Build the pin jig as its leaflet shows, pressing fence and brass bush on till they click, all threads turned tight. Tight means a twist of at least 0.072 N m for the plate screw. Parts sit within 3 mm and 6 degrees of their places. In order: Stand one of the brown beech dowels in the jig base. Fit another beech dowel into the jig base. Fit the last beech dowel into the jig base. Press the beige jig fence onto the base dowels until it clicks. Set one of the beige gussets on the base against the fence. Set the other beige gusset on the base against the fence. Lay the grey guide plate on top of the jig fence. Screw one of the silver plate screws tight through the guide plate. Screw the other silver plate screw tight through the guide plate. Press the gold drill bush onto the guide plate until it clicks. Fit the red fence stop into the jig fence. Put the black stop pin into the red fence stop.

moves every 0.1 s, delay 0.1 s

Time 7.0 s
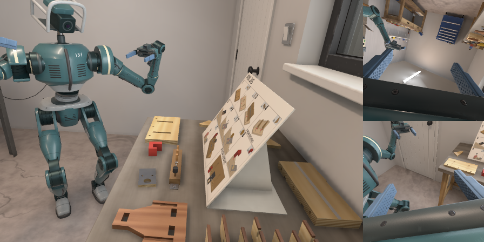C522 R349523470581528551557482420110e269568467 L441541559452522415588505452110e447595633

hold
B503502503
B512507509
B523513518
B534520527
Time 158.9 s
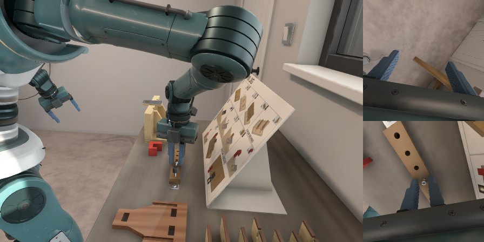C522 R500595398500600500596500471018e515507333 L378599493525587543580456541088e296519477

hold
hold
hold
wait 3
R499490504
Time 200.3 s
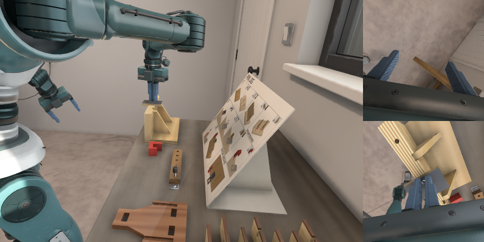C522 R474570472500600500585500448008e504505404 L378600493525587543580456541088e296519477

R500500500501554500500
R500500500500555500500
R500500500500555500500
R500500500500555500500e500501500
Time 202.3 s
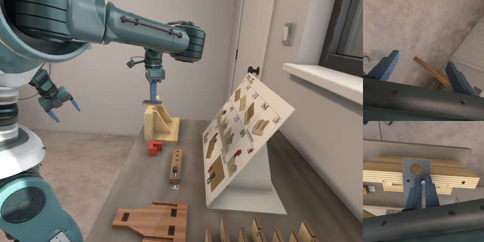C522 R474570472500600500493500600008e503512403 L378599493525587543580456541088e296519477

R500500500501555500500e500503499
R500500500500543500500
R500500500500521500500
hold
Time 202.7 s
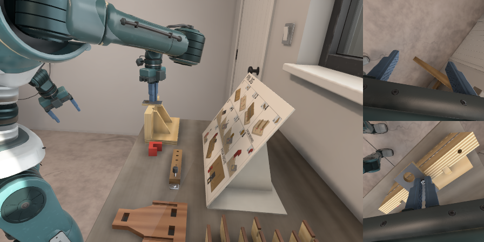C522 R474570472500600500555500584008e503513403 L378599493525587543580456541088e296519477

hold
hold
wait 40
R500500500500500500510
R500500500500500500507
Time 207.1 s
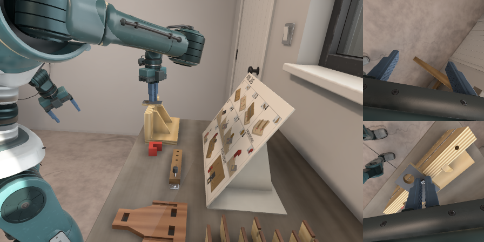C522 R474570472500600500559500581008e503513403 L378599493525587543580456541088e296519477

hold
hold
R500500500500493500500
R500500500500473500500
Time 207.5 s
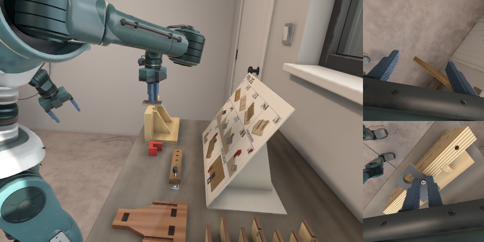C522 R474570472500600500559500581015e503513403 L378599493525587543580456541088e296519477

R500500500500454500500
R500500500500447500500e501494501
R500500500499446500500
R500500500499446500500
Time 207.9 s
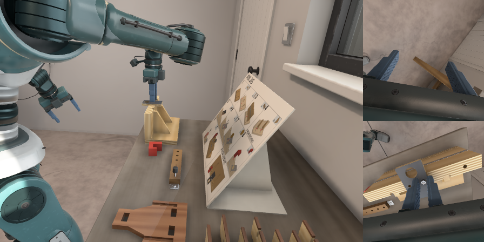C522 R474570472500600501505499600015e503512403 L378599493525587543580456541088e296519477

R500500499500445500500
R500500499500445500500e501494501
R500500500499446500500
R500500501499446501500
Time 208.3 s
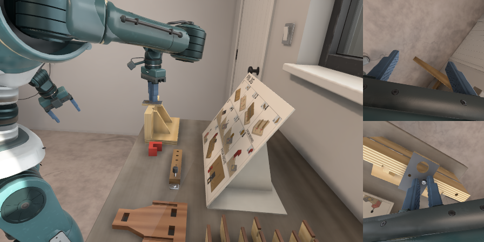C522 R474570472500600501430500572015e504510403 L378599493525587543580456541088e296519477

R500500500499446501500
R500500500500446500500e501494500
R500500500500446500500
R500500500500445500500
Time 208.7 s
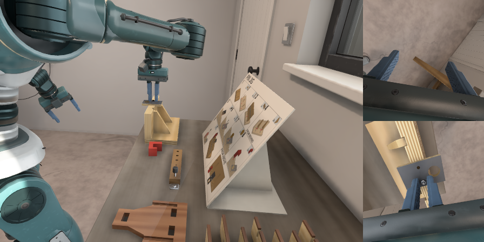C522 R474570472500600500400500499015e504508404 L378599493525587543580456541088e296519477

R500500500500445500500
R500500500500446500500
R500500500499446500500e500494501
R500500500499446500500
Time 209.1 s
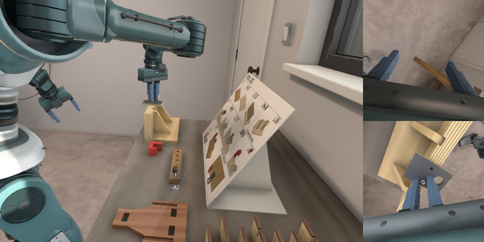C522 R474570472500600500441500419015e504507404 L378599493525587543580456541088e296519477

R500499500500445500500
R500500500500445500500
R500500500500446500500
R500500500499446500500e500496500
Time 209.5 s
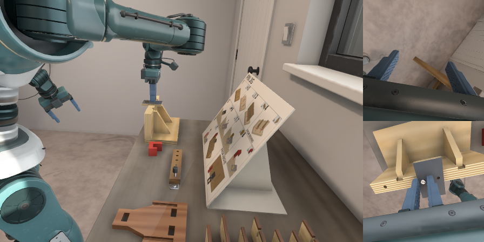C522 R474570472500600500509500400015e504506404 L378599493525587543580456541088e296519477

R500500500499446500500
R500500501500446500500
R500500500500445501500e500497501
R500500500500446500500
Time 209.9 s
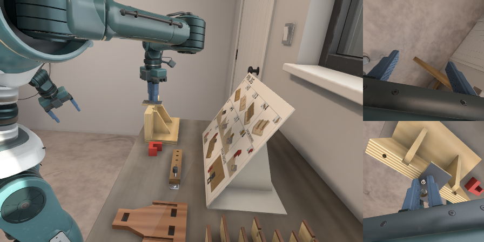C522 R473570472500600500579500438015e504505404 L378599493525587543580456541088e296519477

R501500500500453500500
R500501500499473500500
R500501500500491500500
hold
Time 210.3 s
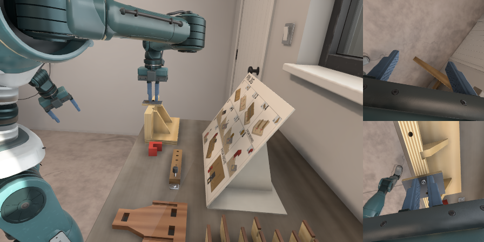C522 R474570472500600500600500497015e504505404 L378599493525587543580456541088e296519477

hold
R500500500500501500485
hold
hold
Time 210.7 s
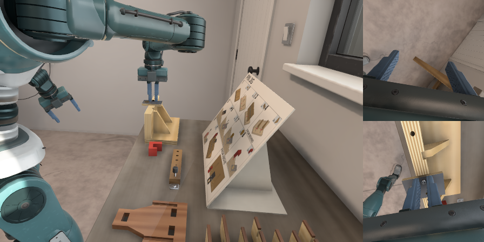C522 R474570472500600501600500499009e504505404 L378599493525587543580456541088e296519477

hold
hold
R500500500500516500500
R500500500500538500500e500499500
R500500500500551500500
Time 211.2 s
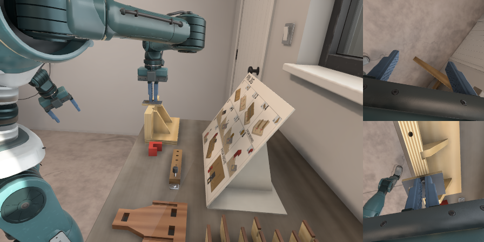C522 R474570472500600501599500489008e504505404 L378599493525587543580456541088e296519477

R500500500500554500500
R500500500500555500500
R500500500500555500500e500500500
R500500500501555500500
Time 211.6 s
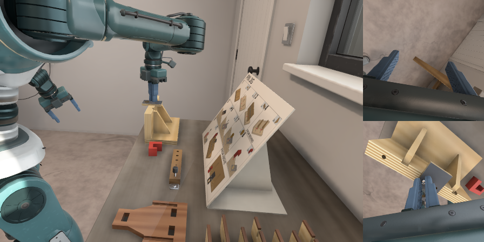C522 R474570472500600500554500416008e504506404 L378599493525587543580456541088e296519477

R500500500500555499500
R500500500500555500500
R500500500500554500500e500500500
R500500500501554500500
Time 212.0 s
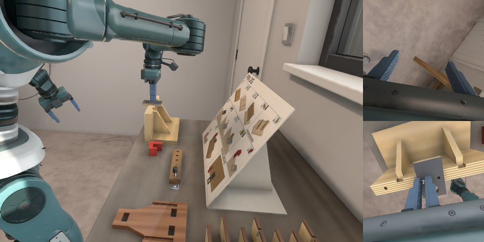C522 R473570472500600500475500403008e504507404 L378599493525587543580456541088e296519477

R500500500500555499500
R500500500500555500500
R500500500500555500500e500501499
R500500499500555500500
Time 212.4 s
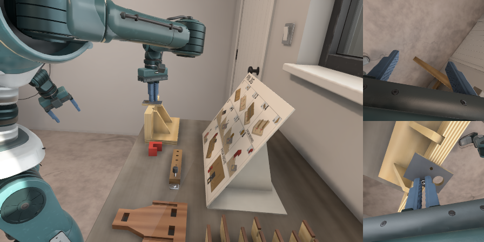C522 R474570472500600500412500452008e504508404 L378599493525587543580456541088e296519477

R500500500500554500500
R500500500501554500500
R500500500501555500500e500503500
R500500500500555500500
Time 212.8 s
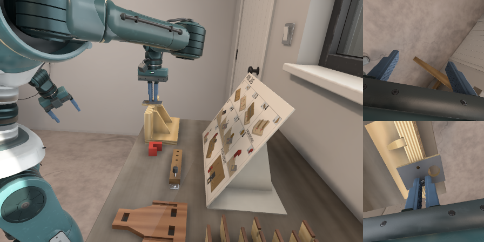C522 R474570472500600500402500521008e504509403 L378599493525587543580456541088e296519477

R500500500500555500500
R500500500500555500500e500503499
R500500500501554500500
R500500500500554499500
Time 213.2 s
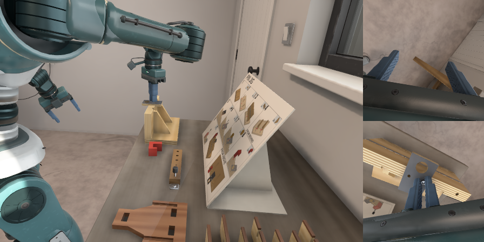C522 R474570472500600500458500591008e504511403 L378599493525587543580456541088e296519477

R500500500500555500500e499502501
R500500500501555500500
R500500500501554500500
R500500500500539500500
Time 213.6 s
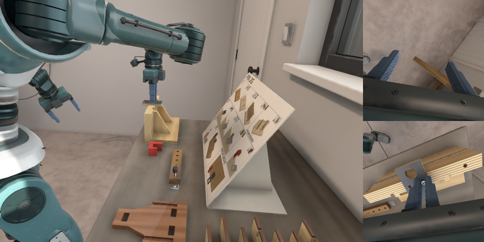C522 R474570472500600501527500596008e503512403 L378599493525587543580456541088e296519477

hold
R500500500500504500500
hold
R500500500500500500500
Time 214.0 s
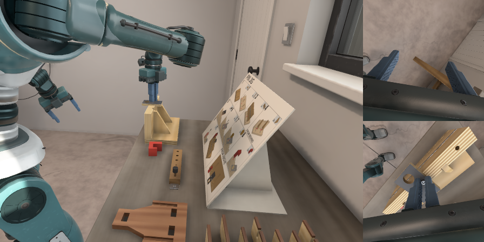C522 R474570472500600500559500581008e503513403 L378599493525587543580456541088e296519477

R500500500500500500510
R500500500500500500508
hold
hold
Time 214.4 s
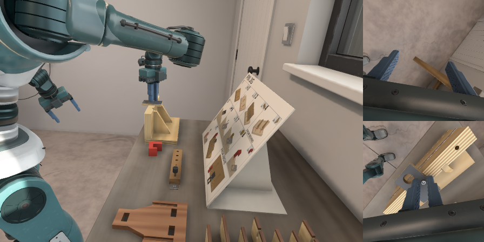C522 R474570472500600500559500581016e503514403 L378599493525587543580456541088e296519477

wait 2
R500488497500497500500
R502476493500494500500
R506466484500486500500e513479489
R510462473500477500500e519477479
